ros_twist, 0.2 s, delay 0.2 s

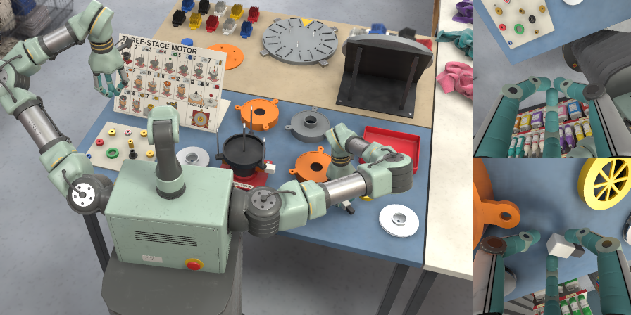R 391 -455 821, -21 -15 -97, -76 -60 26, 39, tips 0 -27 146, 24 14 147, -24 14 147. L 376 250 1218, 0 0 -100, 0 -100 0, 5, tips 0 11 147, 9 -5 146, -9 -5 146. Base. Camera -742 -261 2211, 67 9 -74, 13 -99 0

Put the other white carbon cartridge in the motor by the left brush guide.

right_twist: {linear: {x: 0.000, y: 0.000, z: 0.000}, angular: {x: 0.00, y: 0.00, z: 0.03}}
right_gripper: {position: 0.017}
right_thumb: {thumb_x: 0.000, thumb_y: -0.003, thumb_z: -0.007}
right_index: {index_x: -0.003, index_y: -0.001, index_z: -0.014}
right_middle: {middle_x: 0.000, middle_y: -0.002, middle_z: -0.014}
left_twist: {linear: {x: 0.000, y: 0.000, z: 0.000}, angular: {x: 0.00, y: 0.00, z: 0.00}}
left_gripper: {position: 0.005}
left_thumb: {thumb_x: 0.000, thumb_y: 0.000, thumb_z: 0.000}
left_index: {index_x: 0.000, index_y: 0.000, index_z: 0.000}
left_middle: {middle_x: 0.000, middle_y: 0.000, middle_z: 0.000}
cmd_vel: {linear: {x: 0.000, y: 0.000}, angular: {z: 0.00}}
